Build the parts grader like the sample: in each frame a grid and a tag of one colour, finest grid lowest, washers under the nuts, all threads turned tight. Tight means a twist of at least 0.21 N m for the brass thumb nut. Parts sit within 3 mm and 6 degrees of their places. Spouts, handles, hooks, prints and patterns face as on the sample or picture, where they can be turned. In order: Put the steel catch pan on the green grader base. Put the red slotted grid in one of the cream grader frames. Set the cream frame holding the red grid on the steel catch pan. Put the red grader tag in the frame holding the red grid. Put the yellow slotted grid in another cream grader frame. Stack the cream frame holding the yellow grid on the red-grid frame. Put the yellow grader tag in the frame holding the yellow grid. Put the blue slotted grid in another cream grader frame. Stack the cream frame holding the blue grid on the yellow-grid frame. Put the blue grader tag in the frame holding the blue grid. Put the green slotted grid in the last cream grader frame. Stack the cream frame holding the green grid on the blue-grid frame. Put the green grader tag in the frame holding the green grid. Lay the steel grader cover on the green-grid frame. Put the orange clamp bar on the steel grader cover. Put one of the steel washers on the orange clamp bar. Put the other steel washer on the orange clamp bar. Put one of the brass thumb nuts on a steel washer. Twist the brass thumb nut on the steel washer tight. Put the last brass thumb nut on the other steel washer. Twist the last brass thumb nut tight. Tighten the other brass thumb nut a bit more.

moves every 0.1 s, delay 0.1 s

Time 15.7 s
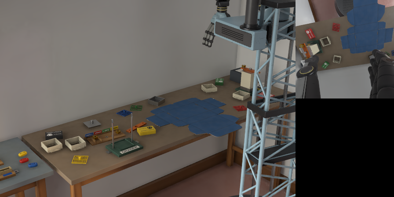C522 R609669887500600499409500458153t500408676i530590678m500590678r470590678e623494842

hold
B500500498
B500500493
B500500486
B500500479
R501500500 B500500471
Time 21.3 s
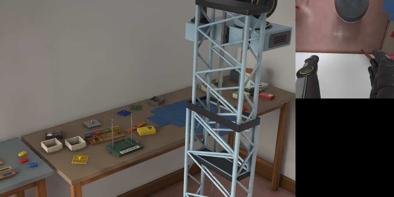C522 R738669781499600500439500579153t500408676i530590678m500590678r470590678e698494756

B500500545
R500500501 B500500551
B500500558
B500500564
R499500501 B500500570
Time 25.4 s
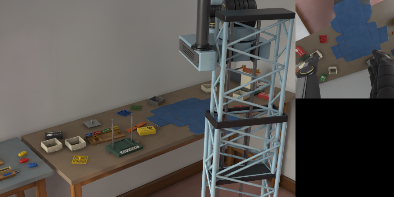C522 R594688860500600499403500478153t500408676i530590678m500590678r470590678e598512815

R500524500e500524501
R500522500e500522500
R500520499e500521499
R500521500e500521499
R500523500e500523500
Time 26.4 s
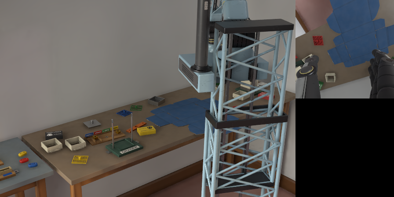C522 R594711860500600499403500478153t500408676i530590678m500590678r470590678e598535815

R501523499e500523500
R500523500e500523500
R500522500e500522500
R500521500e500521500
R500520500e500520499
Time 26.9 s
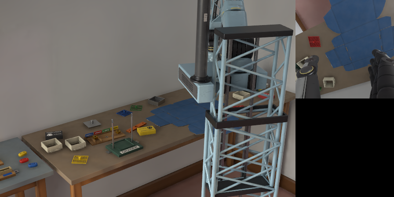C522 R594723860500600499403500478153t500408676i530590678m500590678r470590678e598547815

R500521500e500521499
R500519500e500521498
R500516500e500517496
R500510500e500512497
R500505500
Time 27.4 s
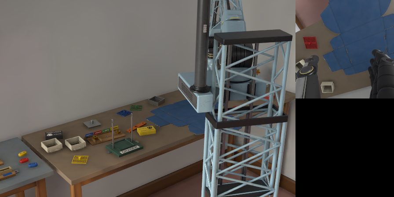C522 R594731860500600499403500478153t500408676i530590678m500590678r470590678e598556813

hold
hold
hold
hold
R491501503500498500500t500502500i500498500m500498500r500498500
R480502506500495500500t500506500i500494500m500494500r500494500
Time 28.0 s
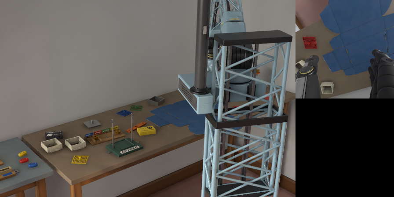C522 R594732860500600499403500478153t500408676i530590678m500590678r470590678e598556814

R465503511500491500500t500509500i500492500m500492500r500492500
R454504515500488500500t500510500i500491500m500491500r500491500
R445504519500486500500t500510499i500490499m500490499r500490499
R440504520500485500500t500508499i500490499m500490499r500490499
R439504521501484500500t500507500i500496500m500496500r500496500
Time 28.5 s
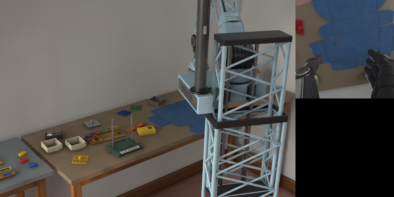C522 R573733867500600499408500460131t500421676i530575678m500575678r470575678e589560816

R439505521501484500500t500506500i500497500m500497500r500497500
R439505521501484500500t500497500i500498500m500498500r500498500e469518507
R439505521500484500500t500503502i500493501m500493501r500493501e470520507
R438504520500484501500t500499499i500498500m500498500r500498500e472521508
R439504520500485501500t500504499
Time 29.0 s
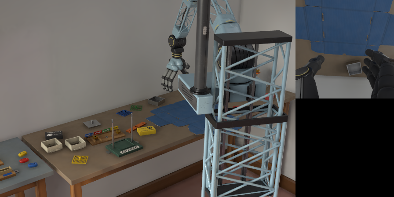C522 R541736878501600499424500435120t500425677i530569678m500569678r470569678e573569820

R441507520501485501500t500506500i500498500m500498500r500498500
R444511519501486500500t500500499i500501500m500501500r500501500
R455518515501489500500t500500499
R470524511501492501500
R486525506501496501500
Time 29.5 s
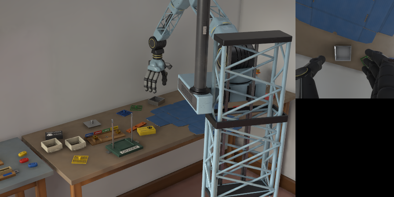C522 R514741887501600499441500419118t500428676i530569678m500569678r470569678e560583825

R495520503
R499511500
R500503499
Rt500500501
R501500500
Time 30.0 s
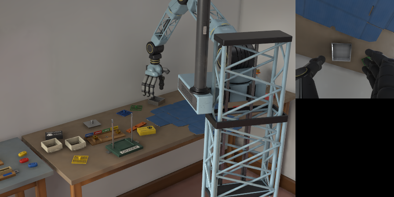C522 R512748888500600500443500418118t500428675i530569678m500569678r470569678e557590828

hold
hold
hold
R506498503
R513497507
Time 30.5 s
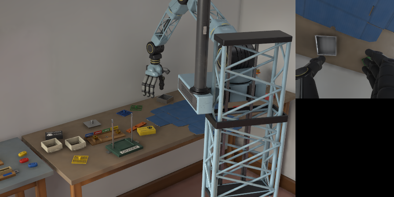C522 R512748888500600500443500418118t500428676i530569678m500569678r470569678e557590828

R521497511
R523498512
R519501510
R512504506
R505505502
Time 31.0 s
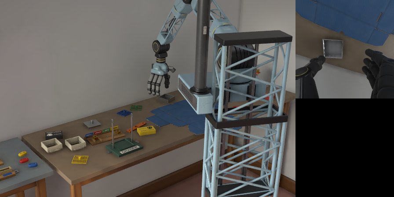C522 R521748893500600500443500418118t500428676i530569678m500569678r470569678e563590830

R502502501
hold
hold
R507498505
R514497509
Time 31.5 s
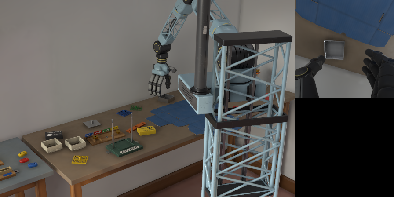C522 R522749893500600500443500418118t500428676i530569678m500569678r470569678e564591831

R517498511500501500500
R514501508
R508502504
R502501501
hold
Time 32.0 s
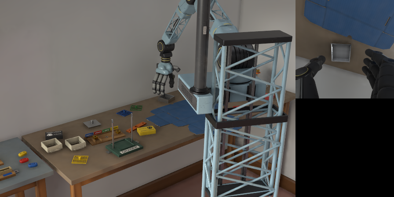C522 R528748897500600500442500419118t500428676i530569678m500569678r470569678e568591833

R500500500
R501502500
R501510500
R500520500
R499529500500501500500
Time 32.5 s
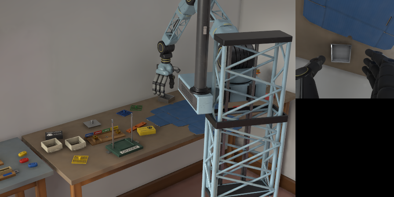C522 R528751897500600500442500419118t500428676i530569678m500569678r470569678e568592833

R500531500e492523507
R500525500e494518505
R500517500e496513504
R500508500e498506502
hold
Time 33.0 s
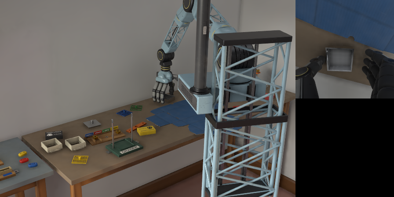C522 R528763897500600500441500419118t500428676i530569678m500569678r470569678e566602836

hold
hold
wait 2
Rt500507500i500488501m500488501r500488501
hold
Rt500506500i500488501m500488501r500488501
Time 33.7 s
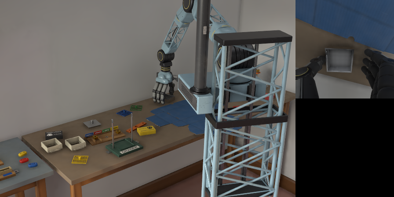C522 R528763897500600500441500419105t500432676i530561679m500561679r470561679e565602836

Rt500506499i500488500m500488500r500488500
Rt500506499i500488500m500488500r500488500
Ri500488499m500488499r500488499
Rt500505499i500489499m500489499r500489499
Rt500501501i500490500m500490500r500490500
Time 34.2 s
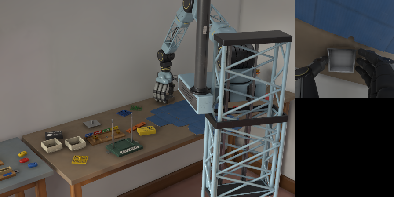C522 R528763897500600500441500419082t500439675i530544679m500544679r470544679e565602836

Rt500499501i500492500m500492500r500492500
Rt500497501i500492500m500492500r500492500
Rt500497501i500491500m500491500r500491500
Rt500497500i500491499m500491499r500491499
R500498500i500491499m500491499r500491499
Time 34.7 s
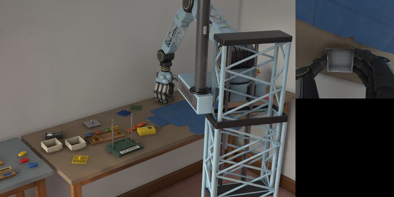C522 R528763897500600500441500419077t500433676i530533679m500533679r470533679e565602836

R500490499t500503500i500490498m500490498r500490498
R498479496500499500500t500508500i500490498m500490498r500490498
R494469483500496500500
R488466468500492500500
R482470453500489500500t500514501i500494499m500494499r500493499
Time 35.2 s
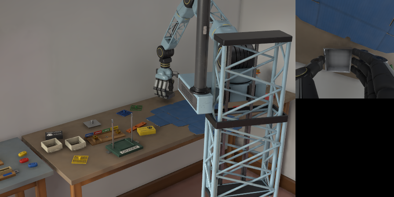C522 R526753891500600501446500416076t500429675i530528678m500528678r470528678e565591832

R479476443499487500500t500521501i500492499m500492499r500492499
R478480438499485500500t500522501
R477481438499485499500t500523500i500491498m500491498r500490498
R477482438499485499500i500489497m500489497r500489497e480470471
R476482438499486500500t500522500
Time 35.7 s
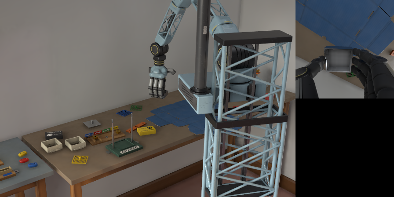C522 R516743864500600501466500406074t500432675i530529679m500530679r470530680e560576821

R477482437499486500500
R478482437500485500500
R477482438500485500500
R477482438499486500500
R478482438499486499500
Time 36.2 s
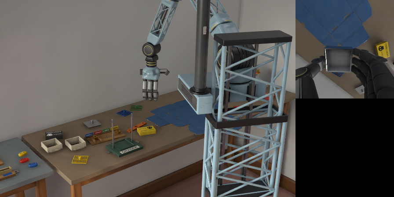C522 R504733829499600501493501400074t500432675i530529679m500530679r470530680e549560802

R478482438499485499500
R476482438499485500500e484481464
R477482438499486500500e485482464
R478482438500486500500e487483465
R478482438500485500500e490485467
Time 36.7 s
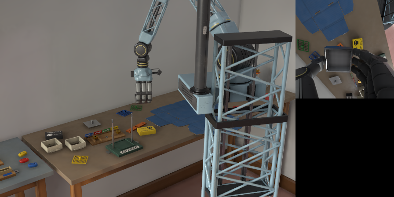C522 R493724797500600501519501402074t500432675i530529679m500530679r470530680e541550783

R477482438499485500500e491487467
R477482438499486500500e492488468
R477481437500486500500e493489470
R478482437500485500500e493491471
R477483438499485500500e493493472
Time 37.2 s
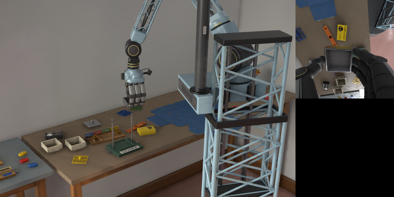C522 R482716769500600501541501409074t500432675i530529679m500530679r470530680e538545769

R478486440499486500500e492496475
R481494449499488500500e488501480
R485504459499491500500e483506485
R491513475499494500500e482510492
R495515488e484510496
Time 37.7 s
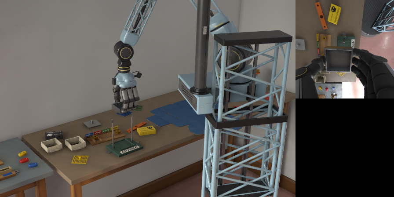C522 R473713743500600500559500420074t500432675i530529679m500530679r470530680e532543757

R499510496e491507499
R500503499e497502500
Re500500501
hold
R501501500
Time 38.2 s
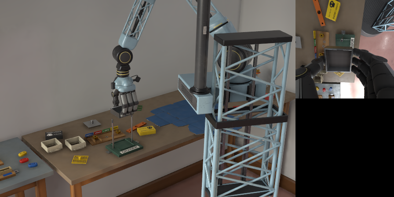C522 R472717741500600500561500420074t500432675i530529679m500530679r470530680e528546755

R502506497500499500500
R503513494500498500500
R502524495
R501534498
R501541500
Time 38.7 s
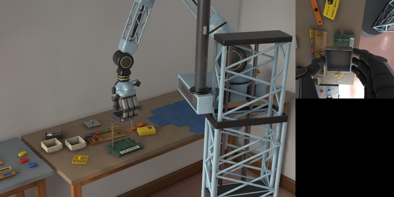C522 R473724739500600499562499421074t500432675i530529679m500530679r470530680e523549755

R500544500
R500544500
R500541500
R501531500501500501500
R501519500
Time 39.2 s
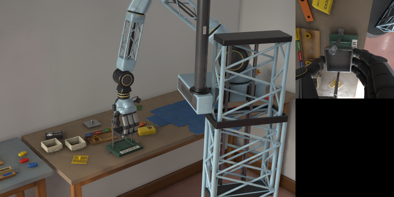C522 R473747739500600499562499421074t500432675i530529679m500530679r470530680e505566750

R501508500
R500502500
hold
R500499500
R501500500
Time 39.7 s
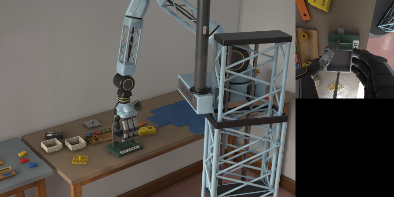C522 R473749739500600500562500421074t500432675i530529679m500530679r470530680e503568748

R500506501
R500512501
R500517501
R500518500
R500515499500500500500
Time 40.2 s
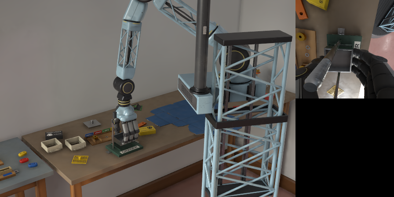C522 R473755739500600500562500421074t500432675i530529679m500530679r470530680e500572747

R501512500
R500508500
R500505500
hold
hold
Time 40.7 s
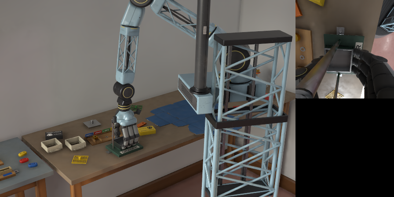C522 R473760739500600500562500421074t500432675i530530679m500530679r470530679e496577745

Rt500491499i500508500m500508500r500508500
Rt500487498
Rt500484497i500508500m500508500r500508500
Rt500490499i500506500m500506500r500506500
Rt500498501i500503499m500503499r500503499
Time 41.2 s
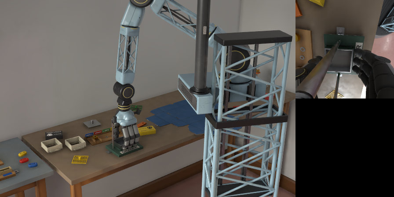C522 R473760739500600500562500421095t500420673i530537679m500537679r470538679e496577745

Rt500504503i500500499m500500499r500500499
Rt500506503
Rt500505502
hold
hold
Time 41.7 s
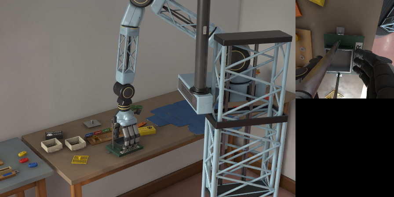C522 R473760739500600500562500421092t500423676i530539678m500539678r470539679e496577745

R501492500
R501483500t500501500
R500472500
R500468500
R500472501
R501480500
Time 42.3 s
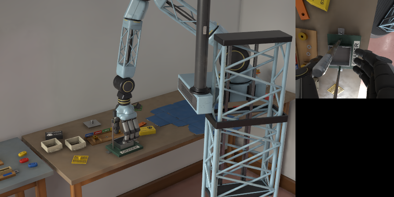C522 R473749739500600500562500421091t500424676i530539678m500539678r470539679e504567749

R500490500
hold
R500500500
hold
Ri500501500r500501500
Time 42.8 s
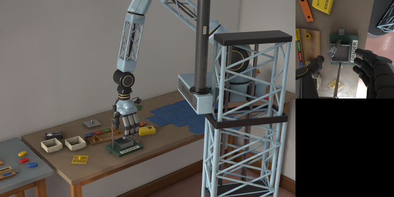C522 R473745739500600500562500421091t500425676i530539678m500539678r470539679e506565750

Rt500498501i500512502m500507502r500512502
Rt500492501i500537502m500524504r500537502
Rt500489501i500563492m500538502r500563492
Rt500488500i500570477m500538498r500570477
Rt500491500i500545479m500528496r500545479
